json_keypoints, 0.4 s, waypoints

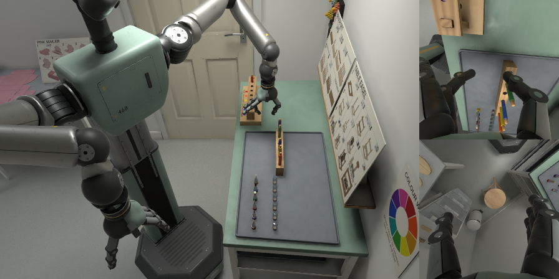R 489 -273 424, 0 0 -100, 0 100 0, 126, tips 0 -75 145, 23 74 147, 0 74 147, -23 74 147. L 227 558 146, -2 -2 -100, 79 61 -3, 48, tips 0 34 145, 23 -100 131, 0 -32 147, -23 -102 129. Base. Camera 932 -333 1114, -57 43 -70, 69 71 -12
{"right": {"points": [488.9, -272.5, 543.6, 488.6, -345.7, 423.7, 488.5, -199.6, 423.5], "thumb": [0.0, -75.3, 145.1], "index": [23.0, 73.6, 146.7], "middle": [0.0, 73.6, 146.7], "ring": [-23.0, 73.6, 146.7]}, "left": {"points": [230.1, 560.4, 265.6, 254.0, 578.6, 144.6, 200.5, 537.1, 146.8], "thumb": [0.0, 33.6, 144.7], "index": [23.0, -100.0, 131.5], "middle": [0.0, -31.8, 146.5], "ring": [-23.0, -102.5, 129.3]}, "base": [0.0, 0.0, 0.000]}

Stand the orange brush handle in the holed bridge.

{"right": {"points": [488.9, -272.9, 543.6, 488.6, -346.1, 423.7, 488.6, -200.0, 423.6]}, "left": {"points": [354.7, 462.1, 282.5, 378.6, 480.1, 161.5, 324.9, 438.5, 163.8], "thumb": [0.0, 33.8, 144.6], "index": [23.0, -103.1, 128.6], "middle": [0.0, -31.7, 146.5], "ring": [-23.0, -102.2, 129.6]}, "base": [0.1, -0.1, 0.000]}
